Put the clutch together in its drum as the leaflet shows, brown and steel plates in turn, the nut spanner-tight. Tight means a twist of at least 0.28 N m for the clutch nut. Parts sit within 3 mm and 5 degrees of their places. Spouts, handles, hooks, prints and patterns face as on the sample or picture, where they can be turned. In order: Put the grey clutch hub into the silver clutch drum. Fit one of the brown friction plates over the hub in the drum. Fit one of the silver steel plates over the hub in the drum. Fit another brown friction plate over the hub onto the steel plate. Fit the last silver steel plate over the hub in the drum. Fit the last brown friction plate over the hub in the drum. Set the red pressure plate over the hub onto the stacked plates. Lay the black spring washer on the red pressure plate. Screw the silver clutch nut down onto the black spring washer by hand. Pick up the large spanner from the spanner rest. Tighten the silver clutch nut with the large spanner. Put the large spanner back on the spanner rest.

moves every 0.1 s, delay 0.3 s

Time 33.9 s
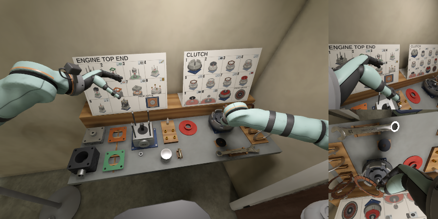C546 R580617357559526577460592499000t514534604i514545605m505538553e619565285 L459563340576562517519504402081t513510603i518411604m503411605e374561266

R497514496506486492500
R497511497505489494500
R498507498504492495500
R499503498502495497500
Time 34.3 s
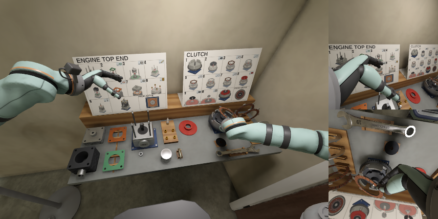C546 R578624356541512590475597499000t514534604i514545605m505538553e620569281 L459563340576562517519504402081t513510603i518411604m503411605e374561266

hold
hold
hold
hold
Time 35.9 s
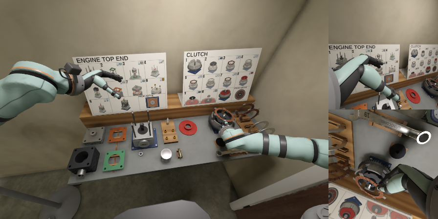C546 R577628356529502596486599502000t513535604i514545606m505538553e620573280 L459563340576562517519504402081t513510603i518411604m503411605e374561266

R500510499
R500508498
R500507499
R500506499t501508497i501492497
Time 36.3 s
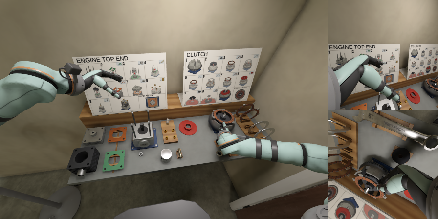C546 R577633356528495596500600505000t513535605i514545606m505538553e617578281 L459563340576562517519504402081t513510603i518411604m503411605e374561266

Rt500503499i500497499
R499498499t500499500i500501500
R499496499t500499500i500502500
R500496499t500499500i500502500
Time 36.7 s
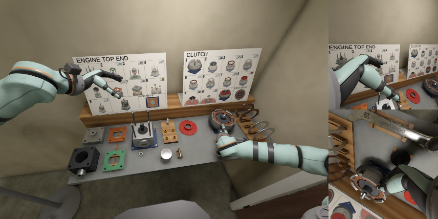C546 R577637356528495596500600505000t513535605i514545606m505538553e616581281 L459563340576562517519504402081t513510603i518411604m503411605e374561266

Rt500498500i500502500
Rt500494500i499506500m500500501
Rm500500503
Ri499507500
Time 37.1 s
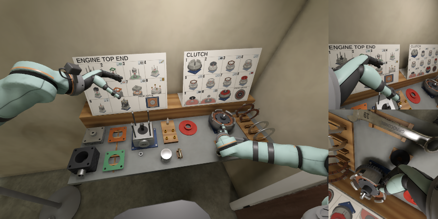C546 R577637356528495596500600505000t513533605i514547606m505538553e617580280 L459563340576562517519504402081t513510603i518411604m503411605e374561266

R500499499i499507500m500499506
R498499496i499507500m500499505
R496500490i499508501m500500503
R495495487501502502500t500496500i499510501m500500502
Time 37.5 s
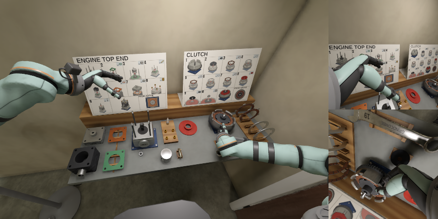C546 R577636356528495596500600505003t513528605i514549605m505538555e617580281 L459563341576562517519504402081t513510603i518411604m503411605e374561267

R495486488503507507500i499509501m500500502
R496479492505510511500i500501500m500500502
R497477495506511512500i500496500
R500479497506512513500m500500501e500499500
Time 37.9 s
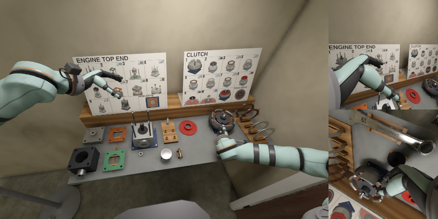C546 R576636352529495596499600505008t513527605i513556605m505537560e617581279 L459563341576562517519504402081t513510603i518411604m503411605e374561266

R503483499506512514500
R506486501506512513500
R509490501506512513500
R511492501506512513500
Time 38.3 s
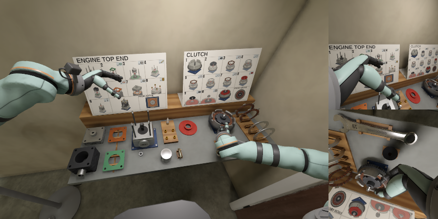C546 R575628350543495590484598513011t513523605i513558605m505537562e618581278 L459563340576562517519504402081t513510603i518411604m503411605e374561267

R511492502506511513500
R511492502506511513500
R511492501506512513500
R511492501506512513500
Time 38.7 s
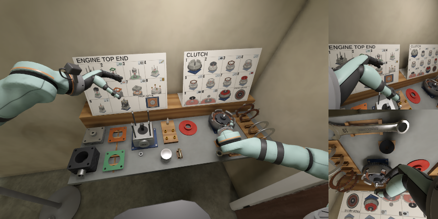C546 R579623350560499580468591526010t513523605i513556605m505537562e619581276 L459563341576562517519504402081t513510603i518411604m503411605e374561266

R511492502506512513500
R512492502506512513500
R512491502506511513500
R511492501506511513500
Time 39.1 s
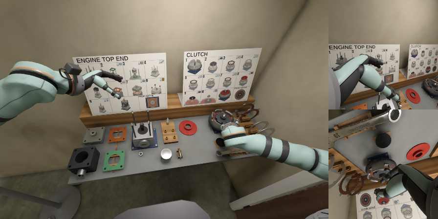C546 R585620351574507567455578542010t513523605i513556605m505537562e620581274 L459563341576562517519504402081t513510603i518411604m503411605e374561266

R511493501506512513500
R511493502506512513500
R512493502506512513500
R512494502506511513500
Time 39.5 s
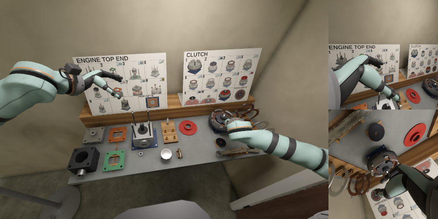C546 R590618352583518554449564557010t513523605i513556605m505537562e621581271 L459563341576562517519504402081t513510603i518411604m503411605e374561266

R512495501506511513500
R512496501506512513500
R512497501506512513500
R512498501506512513500e501500497
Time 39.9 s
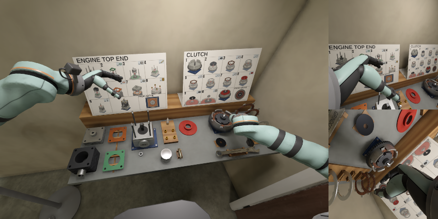C546 R596616353586532540449548572010t513523605i513556605m505537562e622581269 L459563341576562517519504402081t513510603i518411604m503411605e374561266

R511498502506511513500
R512498502506511513500
R512498501505512513500
R512499501506512513500
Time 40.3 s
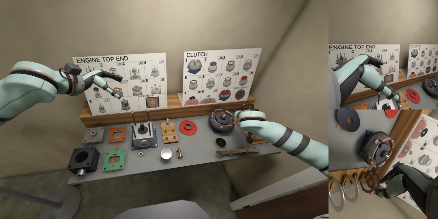C546 R601616353584546528456531584010t513523605i513556605m505537562e622581267 L459563341576562517519504402081t513510603i518411604m503411605e374561266

R512499501506511513500
R513499501506511513500
R513499501506512513500
R513499500506512513500
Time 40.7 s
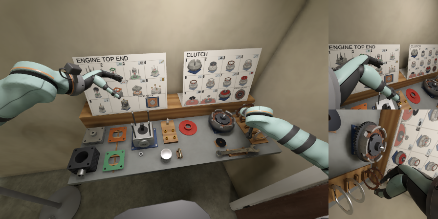C546 R607616354577561518467515593010t513523605i513556605m505537562e623583265 L459563341576562517519504402081t513510603i518411604m503411605e374561266

R512499501506511513500
R512501501506511513500
R512504500506512513500
R511508500505510511500
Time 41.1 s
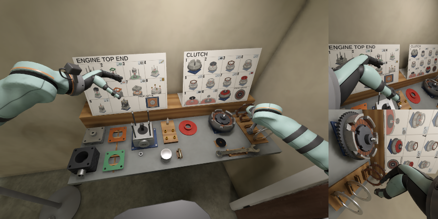C546 R612617355565575511483501598010t513523605i513556605m505537562e623585262 L459563341576562517519504402081t513510603i518411604m503411605e374561266

R510512500502505506500
R509514500501502502500
R508514500
R507512500
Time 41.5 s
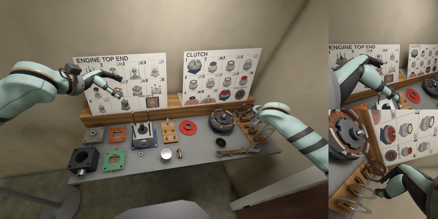C546 R617620356551586508500491600010t513523605i513556605m505537562e622588260 L459563341576562517519504402081t513510603i518411604m503411605e374561266

R507510500
R505508500
hold
hold
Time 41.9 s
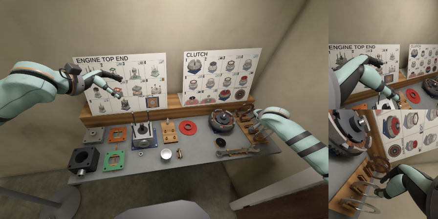C546 R621627356549587507502490600010t513523605i513556605m505537562e621590259 L459563341576562517519504402081t513510603i518411604m503411605e374561266

hold
hold
R500498499
R501498500t500503500i500497500
Rt500506500i501495500
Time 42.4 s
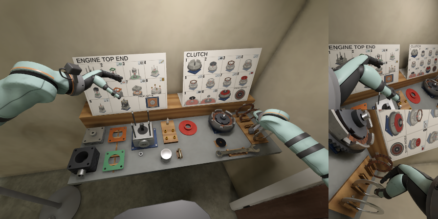C546 R622629357550587507502490600010t513523605i513556605m505537562e621590259 L459563341576562517519504402081t513510603i518411604m503411605e374561266

hold
Rt500506500i501495500
Rt499506500i500495500
Rt500506500i500495500
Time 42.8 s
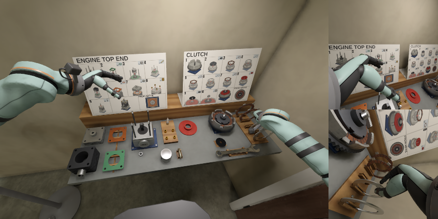C546 R623629357550587507502490600007t513525605i513554605m505537562e621590259 L459563341576562517519504402081t513510603i518411604m503411605e374561266

Rt500506500i500495500
Ri501495500
Rt500503499i500497499
Rt500507497i501493497m500500499
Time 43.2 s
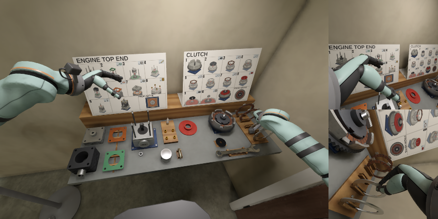C546 R623629357550587507502490600000t513533605i513547606m505537562e621590259 L459563341576562517519504402081t513510603i518411604m503411605e374561266

R499497499t501511495i502489495m500500497
R497491498t502513495i502491496
R495483498500499500500i501493496m500500497
R492475498498497500500t502513496m500500497
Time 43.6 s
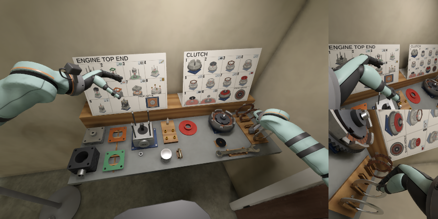C546 R623629357550587507502490600000t512534605i514544606m505537562e621590259 L459563341576562517519504402081t513510603i518411604m503411605e374561266

R489468498496495501500t502513495
R487468498494491502500
R487471497491487502500t501510496i502490496m500500497
R488473497489485502500
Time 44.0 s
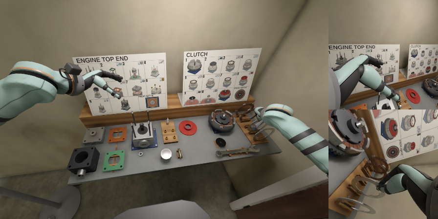C546 R620621356549587507499492600000t513535604i514545605m505537558e622587260 L459563341576562517519504402081t513510603i518411604m503411605e374561266

R487475498489485502500
R487479499489485500500m500500498
R486482500489485499500
R485487500489485497500
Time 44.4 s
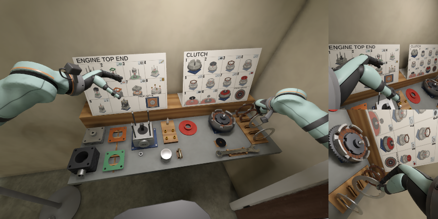C546 R615611356546589505482504598000t513536604i514546605m505537555e626577263 L459563341576562517519504402081t513510603i518411604m503411605e374561266

R485491501490485495500
R486493501491485494500
R485494501491485494500
R485496500491485493500
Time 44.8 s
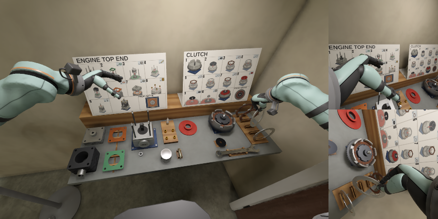C546 R608603356549587500458523588000t513536604i514546605m505537554e626569269 L459563341576562517519504402081t513510603i518411604m503411605e374561266

R485497500492485492500
R485497500493485492500
R485498500494485491500
R485499500495485490500
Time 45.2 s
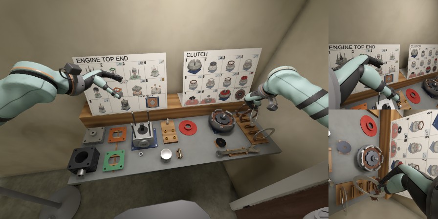C546 R602602356558582501443540572000t513536604i514546605m506537553e624567276 L459563340576563517519504402081t513510603i518411604m503411605e374561266

R485500500496485490500
R485500500497486490500
R486501500497486490500
R488502499497485489500
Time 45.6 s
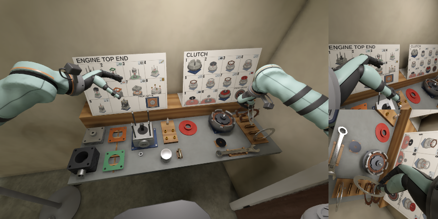C546 R596602357568573509435554553000t513536604i514546605m505537553e620567282 L459563340576562517519504402081t513510603i518411604m503411605e374561266

R490503498498485489500
R491505498499485489500e495511503
R492506498500485489500
R493506497501485489500
